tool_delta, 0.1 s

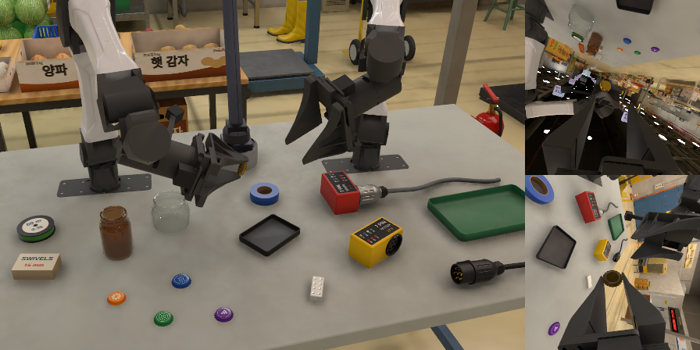R -34 466 797, 90 40 16, 39 -92 6, 31. L 71 450 831, -85 34 -40, 48 20 -86, 54. Camera 657, 1 52 86, 100 -2 0

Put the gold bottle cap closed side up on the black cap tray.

R498512501488499499496 L497504510508491509500
